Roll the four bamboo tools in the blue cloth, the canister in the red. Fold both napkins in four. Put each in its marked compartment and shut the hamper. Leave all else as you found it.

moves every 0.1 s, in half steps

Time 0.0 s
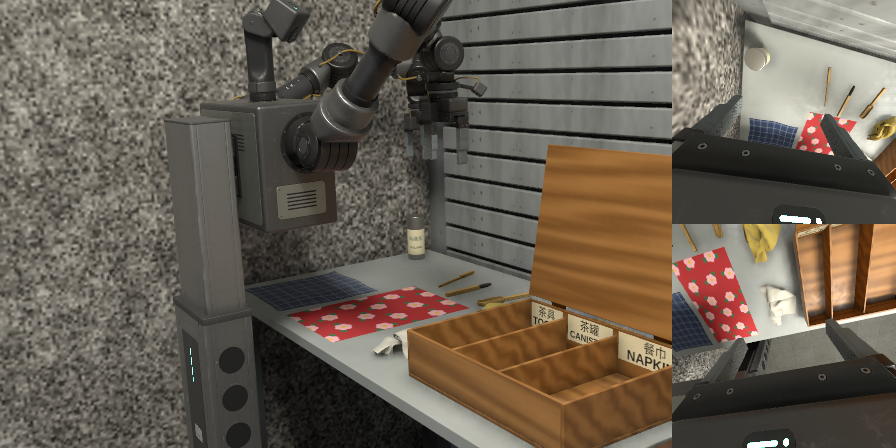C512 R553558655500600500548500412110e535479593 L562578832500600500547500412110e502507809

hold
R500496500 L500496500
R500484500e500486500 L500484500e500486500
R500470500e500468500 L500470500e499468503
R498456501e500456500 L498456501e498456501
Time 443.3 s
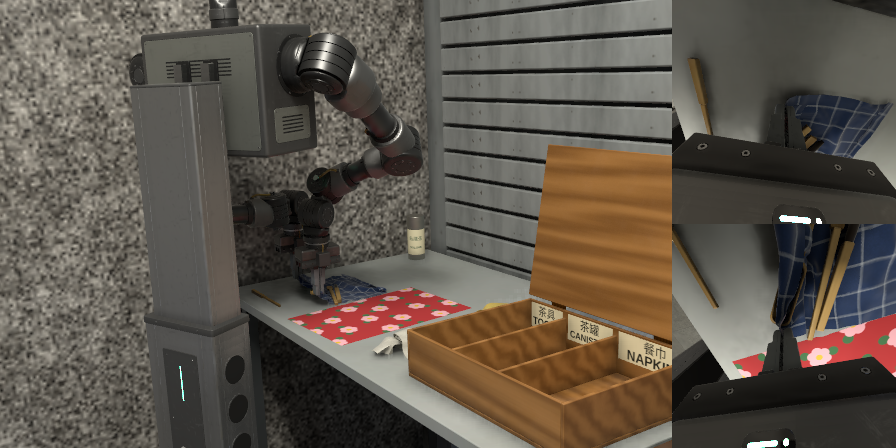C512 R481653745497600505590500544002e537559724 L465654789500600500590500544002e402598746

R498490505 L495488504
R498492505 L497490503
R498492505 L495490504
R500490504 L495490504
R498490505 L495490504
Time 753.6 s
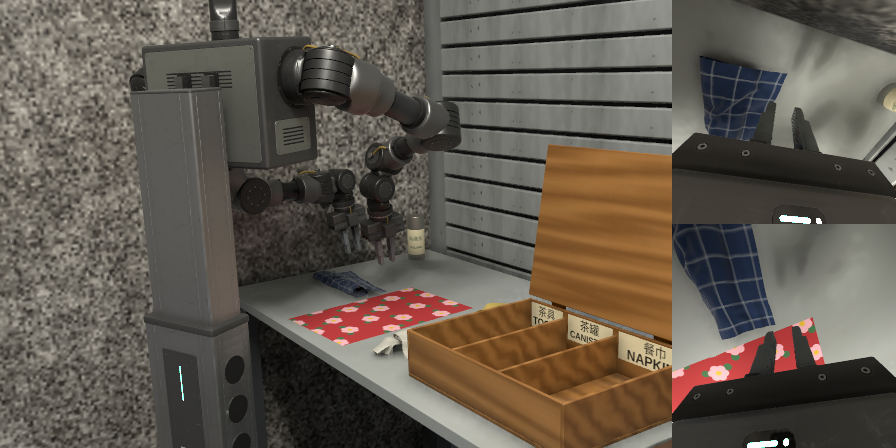C512 R528640769509598516589485542023e560545718 L506643815514599508587484547024e436588765

R500478489 L497486488
hold
hold
hold
hold
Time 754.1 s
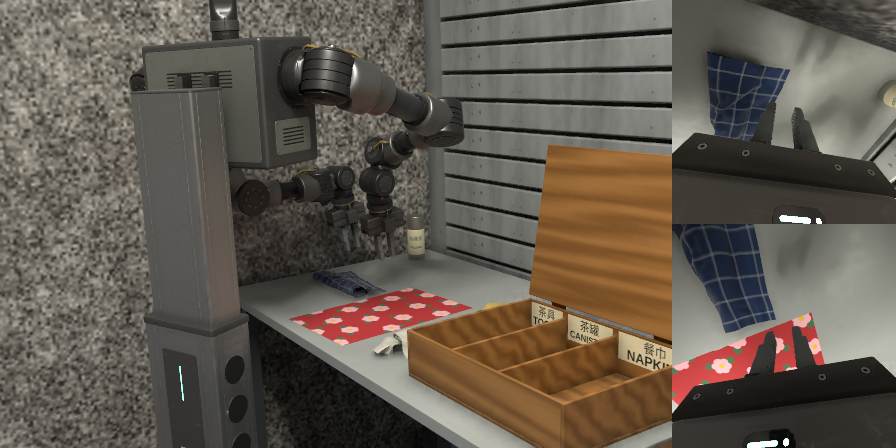C512 R528637767509598516589485543023e562543718 L506641814514599507587485547024e436589764

hold
Le494500507
hold
Le492500512
hold
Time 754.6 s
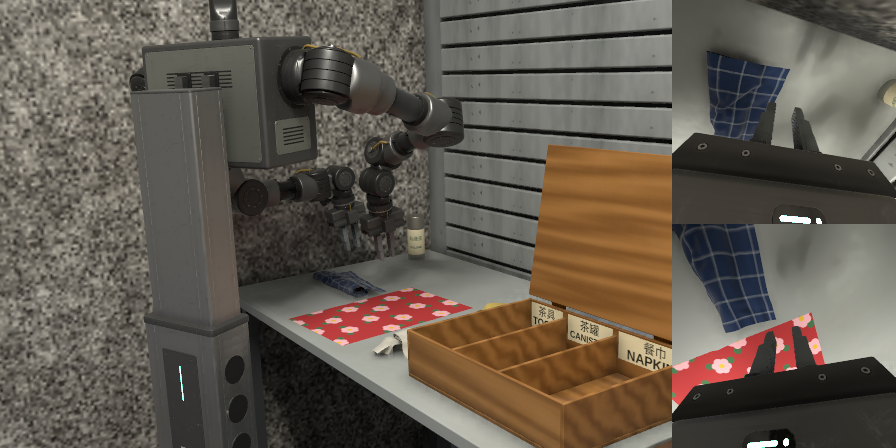C512 R528637767509598516589485543023e562543718 L506641814514599507587484547024e435589766

L498500501
hold
hold
B500500498
B500500490
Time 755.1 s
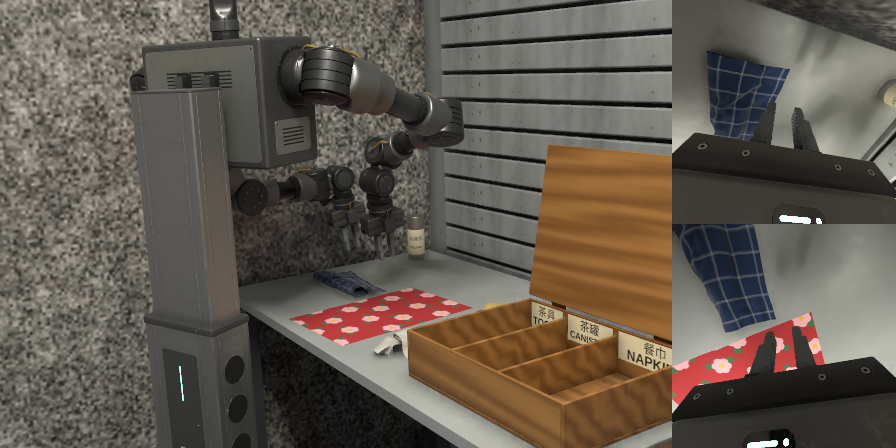C512 R529637767509598516589485542023e562543717 L507641814514599507587484547024e434589766

B500500477
L503500497 B500500462
R503500497 B500500449
R505500496 B500500439
B500500432
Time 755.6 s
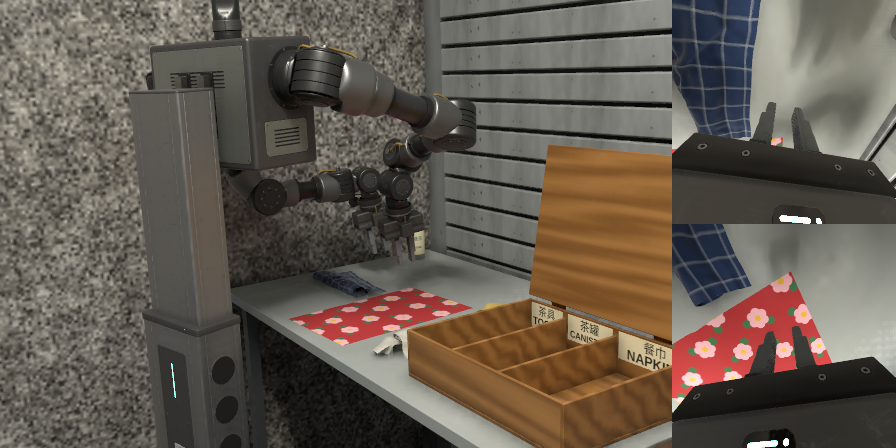C512 R542638748512598514595485526023e565543697 L529641798515599505594484531024e447589765

L502498499 B500500429
B500500427
B500500430
R499500498 B500500434
B500500443
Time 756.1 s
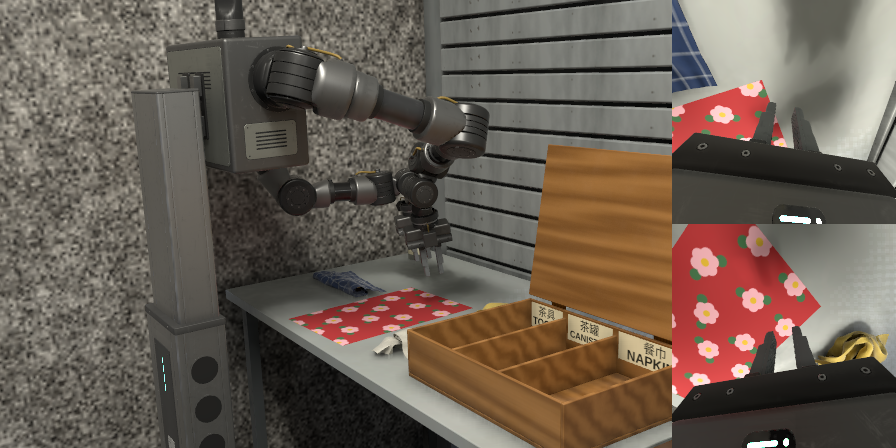C512 R555638717515598511599485500023e564543661 L556641769515599501599485505024e468589758

L498500501 B500500455
R497498503 L497500503 B500500468
R498498505 B500500482
L498500505
R500500504
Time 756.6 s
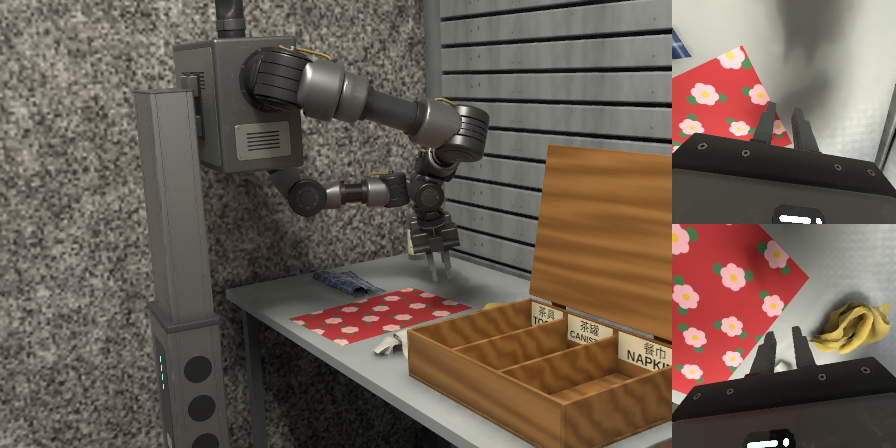C512 R558637707516598509599485492023e561543647 L562641759515599500599485497024e476589754

L499500503
hold
hold
hold
hold
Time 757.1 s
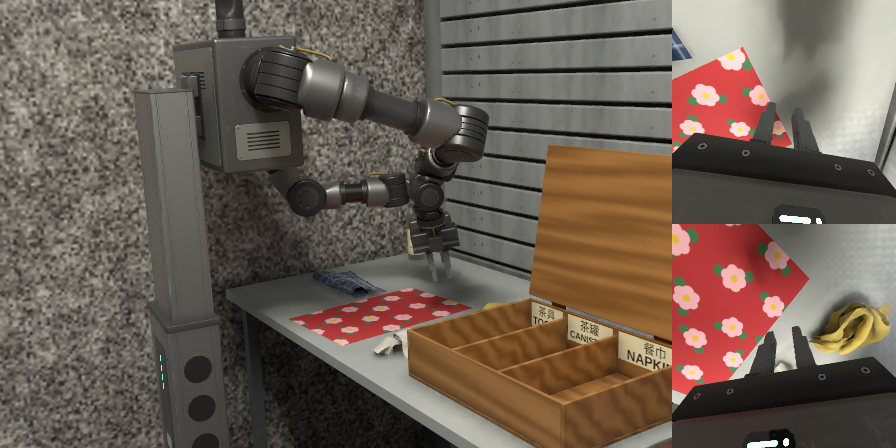C512 R558637708516598509599485492023e561543648 L562641759516599499599484497024e476589754

L504496500502504499500
L512490501507512497500
L521482502512520492500
L529474500516528491500
L537468499522538490500
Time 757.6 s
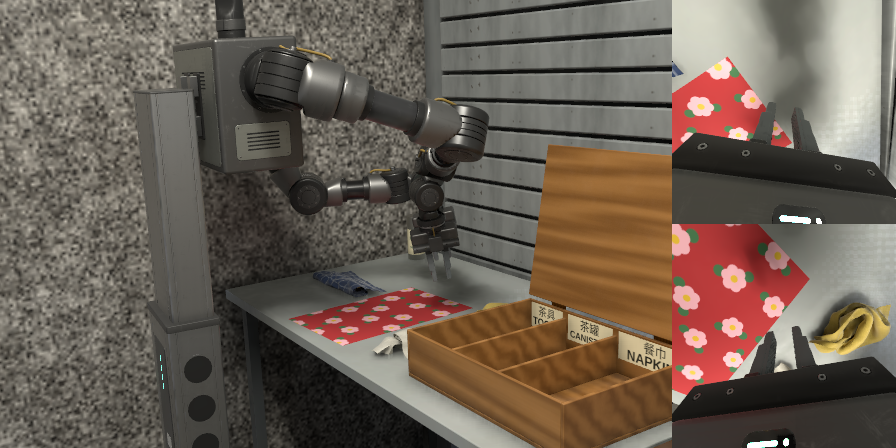C512 R558637708516598509599485492023e561543648 L566638759520598505597481483024e477588756

L543462498528546490500
L546460499533554490500
L547456497537560490500
L546458495542568492500
L542460492548572494500e523472536
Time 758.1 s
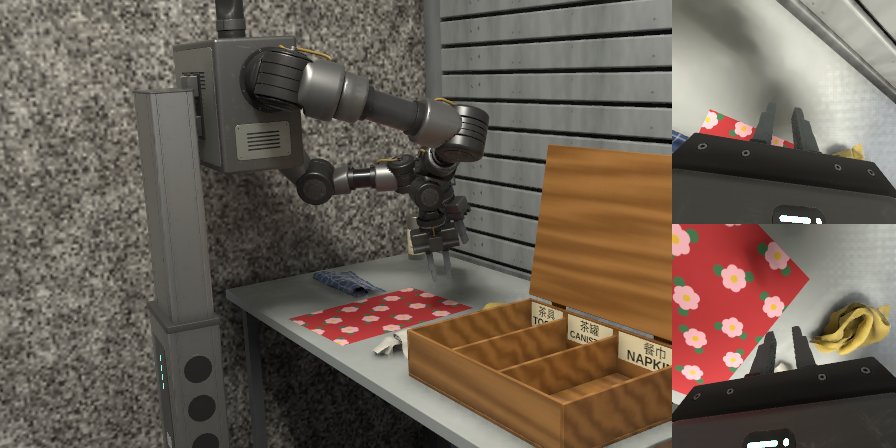C512 R558637708516598509599485492023e561543648 L579626759537590523568490428024e483582765

L539466494554576498500e522470539
L531474495557580501500
L523484503561580508500
L515494513565580513500
L506504524567580518500
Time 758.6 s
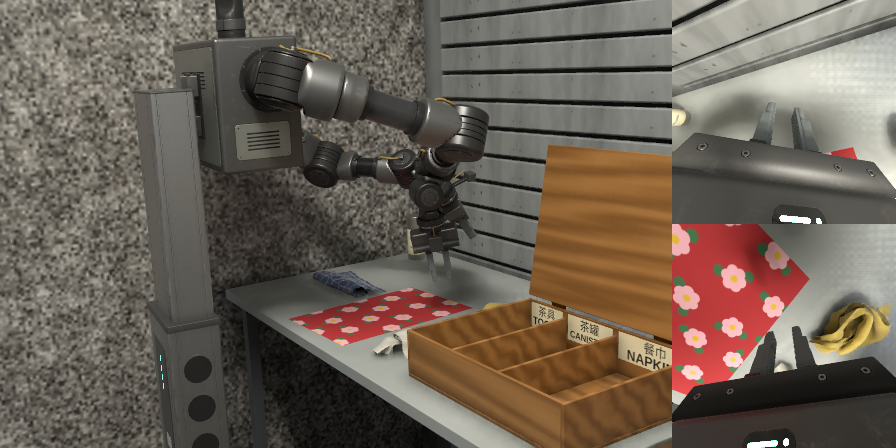C512 R558637708516598509599485492023e561543648 L585622759554576536503541409024e489572776

L495516537570578524500
L487524554569574528500
L477530572570568534500
L469532588570562539500
L461532605569558542500
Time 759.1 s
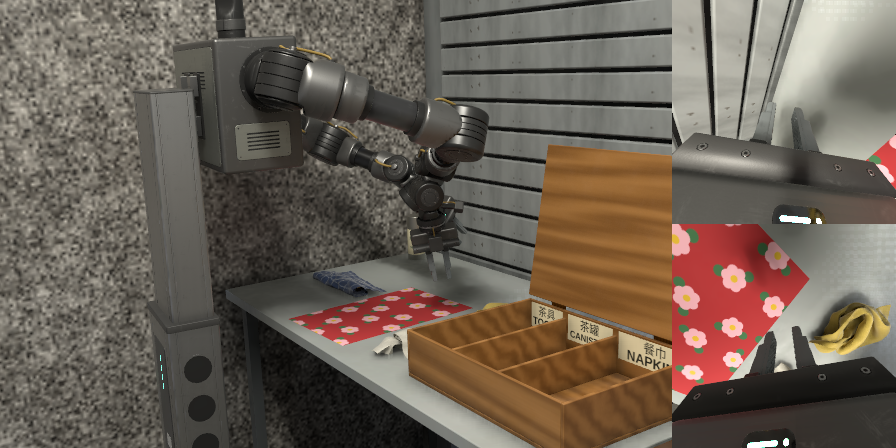C512 R558637708516598509599485492023e561543648 L581628774559567545446574460024e492560790

L455528616563552544500e502450549
L449524626561546547500e501448548
L445516632558540546500e498452545
L441510633553534546500e495456542
L441504629548528544500e494460536
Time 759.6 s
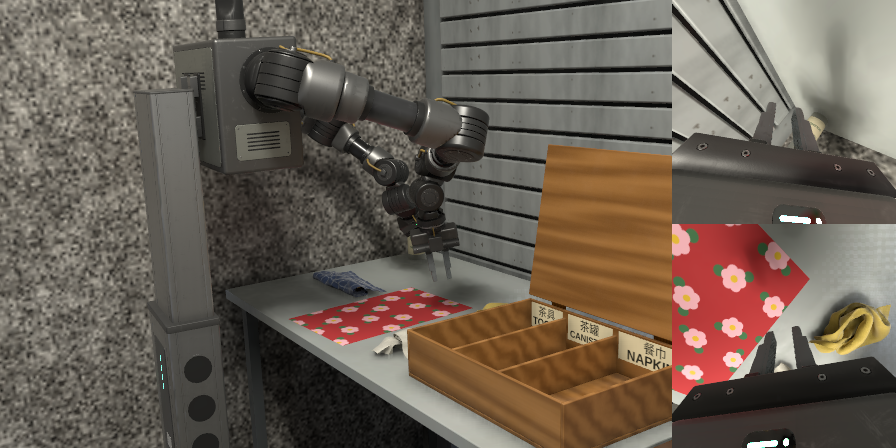C512 R558637708516598509599485492023e561543648 L566633810552562559415544529024e492547803

L443498622542522540500e492464532
L445492612536516537500e493468527
L449488597530512533500e493472523
L457488580524510529500e493478518
L466490561519508522500e495482513
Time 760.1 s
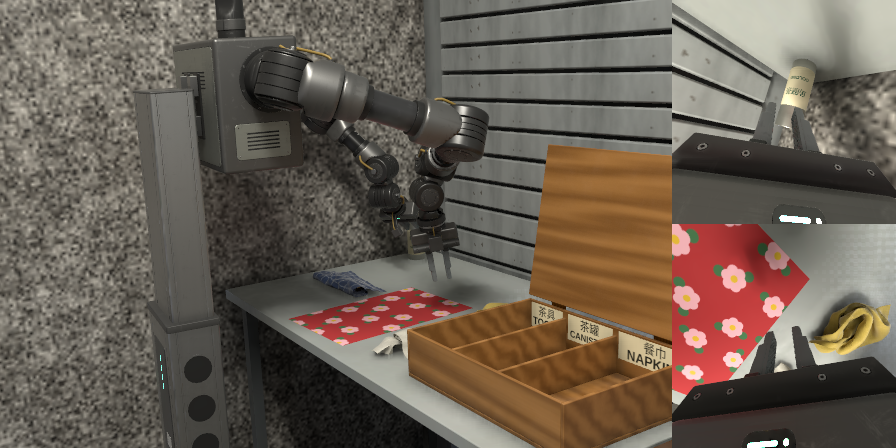C512 R558637708516598509599485492023e561543648 L553632836542558569413507548024e490539810

L475492542513504514500
L486494524508502508500
hold
L500500500
hold
hold
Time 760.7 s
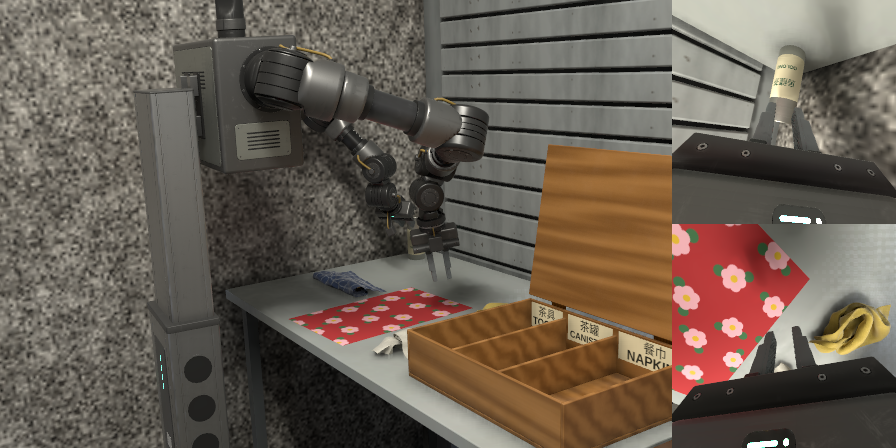C512 R558637708516598509599485492023e561543648 L551631840541557571413500550024e489537811

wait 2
L501502502500500500540
L501502502500500500540e494506505
L502504505500500500540e492510506
L504506509500500500540e490510507
L508508512500500500540e494512501
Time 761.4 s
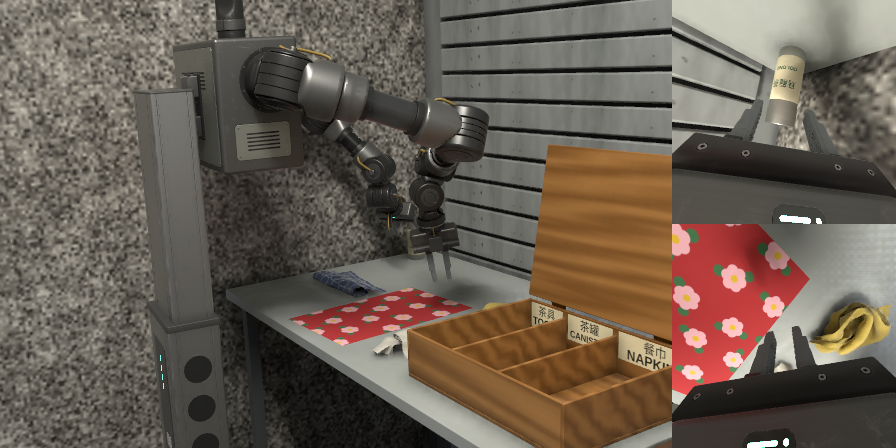C512 R558637708516598509599485492023e561543648 L551632841541557571413500550058e488539812

L508510514500500500527e494514501
L510516517e493520499
L511522526e488526499
L516526532e493532490
L516532537e501536478
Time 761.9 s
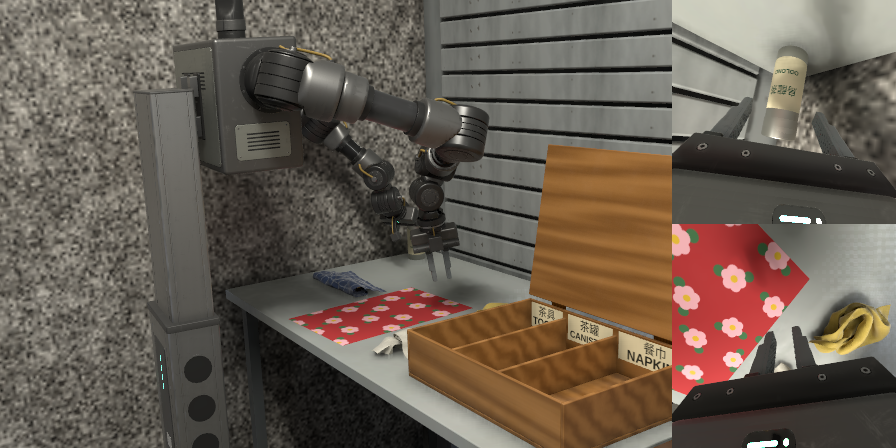C512 R558637708516598509599485492023e561543648 L555637848540557571413500549085e486545811

L520532535e508536468
L519528533e507538466
L517526529e506542464
L516522526e503542463
L513518520e501538467
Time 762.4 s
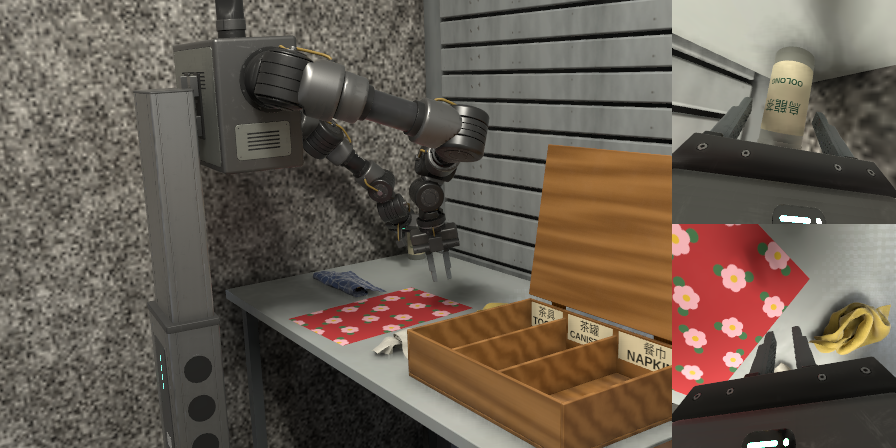C512 R558637708516598509599485492023e561543648 L559644856540557571413500550085e488556802

L507512516e499532472
Le502518484
L501502502
hold
hold
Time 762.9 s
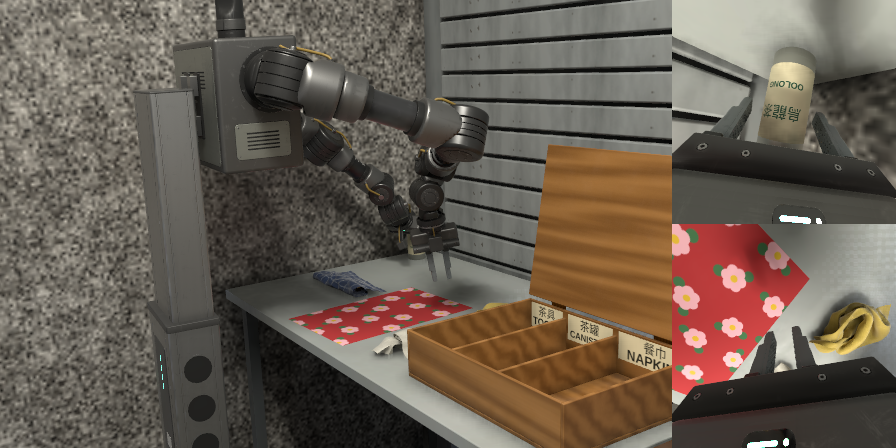C512 R558637708516598509599485492023e561543648 L560646858541557571413500550085e488560797

hold
hold
L500498500500500500491
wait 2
L499500498500500500491
hold
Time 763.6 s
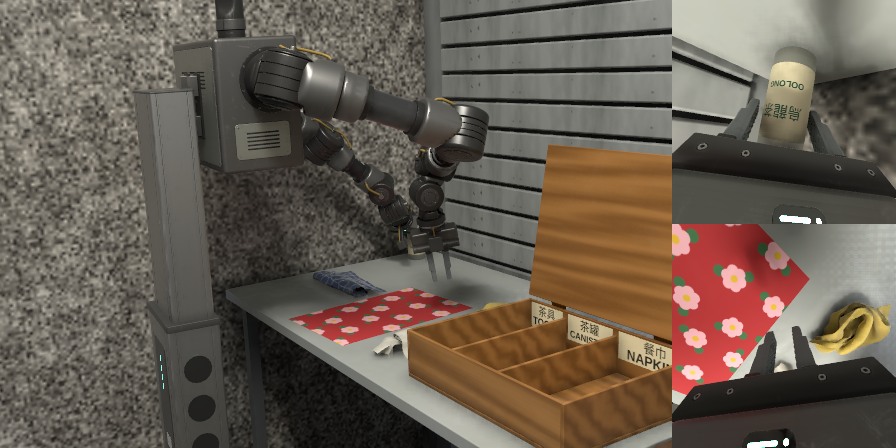C512 R558637708516598509599485492023e561543648 L560646858541557571413500550067e488560798

L500500500500498500491
hold
L499500498500500500491
hold
hold
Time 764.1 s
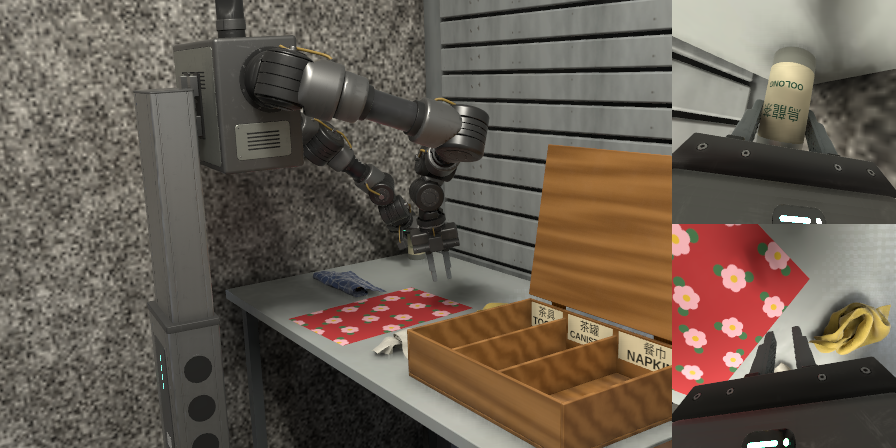C512 R558637708516598509599485492023e561543648 L560646858540557571413500549055e488560797

hold
L500500500500500500491
hold
hold
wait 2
R503500501500498500506 L503482488
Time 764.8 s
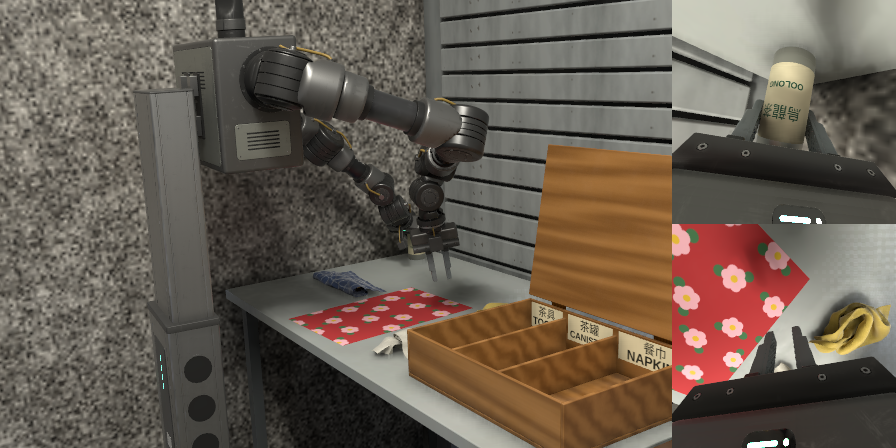C512 R558637708516598509599485492023e561543648 L560646858540557572413500549055e488560797

R504500505498496501500 L507464471498500501500
R507500506498492501500 L509450446496494502500
R508500508499490503500 L507454422493490503500
R510502507499490503500 L504462406489484505500
R510502507498490501500 L504472400487482506500
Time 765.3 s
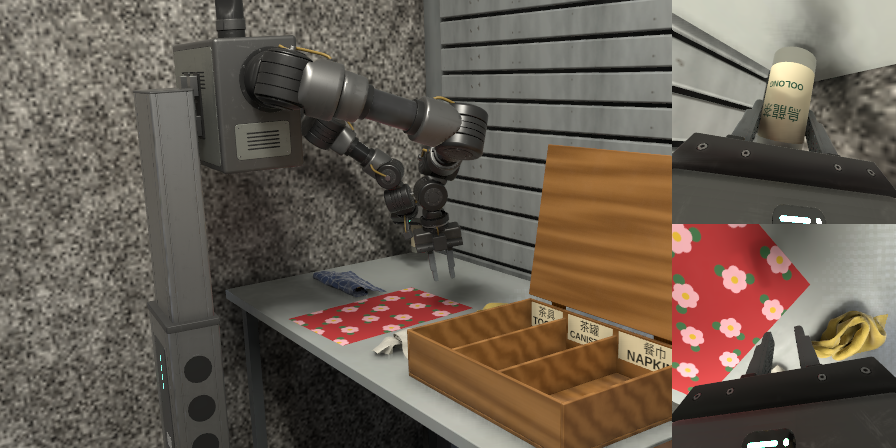C512 R559638709514599509599486498029e561543649 L562637845536560571411500545055e490549804

R510502507496488502500 L503480394485480507500
R510500509497488503500 L500484397485478507500
R510500509499490503500 L498486398483478506500
R510502507498490501500 L496488397481478506500
R508502508498490501500 L490492399478478505500
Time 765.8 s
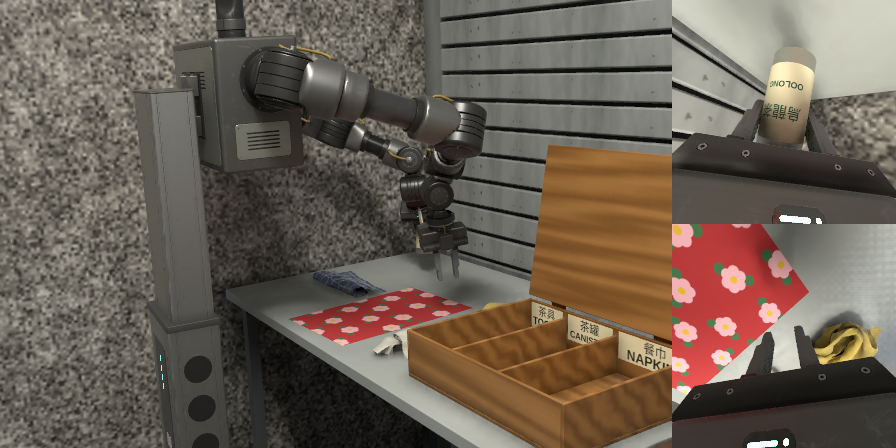C512 R562638711511599508599488509029e561542652 L562632816519573565404501527055e498549792

R508500508499490503500 L485498404474478505500
R510500507497490503500 L482502416470478502500
R510502509496490502500 L480506421470480500500
R509502509496490502500 L480508426470480500500
R509502509498490501500 L479508424470480502500
